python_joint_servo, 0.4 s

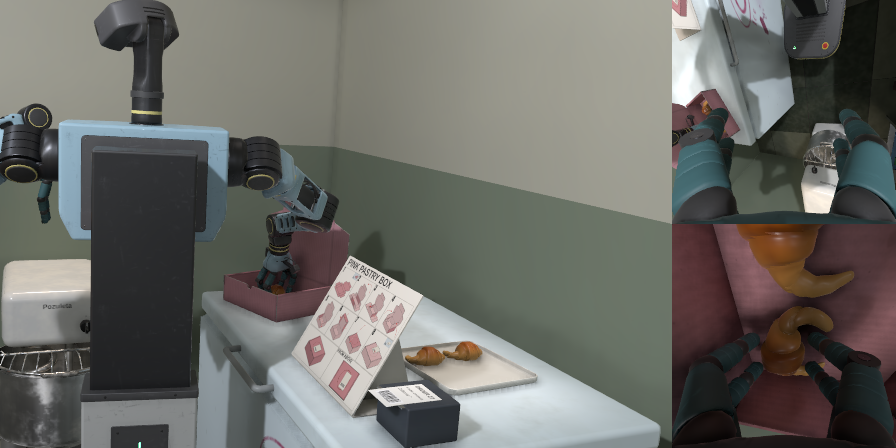R joints 50 44 -62 61 60 -59 -104, 598 -380 29, 29 -3 -96, -47 87 -17, 49, tips 19 -33 131, 19 33 131, -19 32 132, -19 -32 131. L joints 48 69 -33 137 104 -92 -28, 333 169 308, -1 -39 -92, 2 92 -39, 112, tips 19 66 131, 19 -66 131, -19 -66 131, -19 66 131. Torso joints 833. Base. Camera -1507 -7 612, 95 -25 -17, -24 -97 6
right.servo_j([0.873, 0.776, -1.081, 1.064, 1.049, -1.033, -1.822])
right.gripper.move(0.049)
right.move_thumb(0.019, -0.033, 0.131)
right.move_index(0.019, 0.033, 0.131)
right.move_middle(-0.019, 0.032, 0.132)
right.move_ring(-0.019, -0.032, 0.131)
left.servo_j([0.844, 1.209, -0.580, 2.384, 1.815, -1.599, -0.491])
left.gripper.move(0.112)
left.move_thumb(0.019, 0.066, 0.131)
left.move_index(0.019, -0.066, 0.131)
left.move_middle(-0.019, -0.066, 0.131)
left.move_ring(-0.019, 0.066, 0.131)
torso.move(0.833)
base.move(0.000, 0.000, 0.000)

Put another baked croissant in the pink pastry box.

right.servo_j([0.921, 0.869, -1.051, 1.228, 1.068, -1.159, -1.775])
right.move_middle(-0.019, 0.033, 0.132)
right.move_ring(-0.019, -0.033, 0.131)
left.servo_j([0.843, 1.211, -0.579, 2.386, 1.816, -1.598, -0.491])
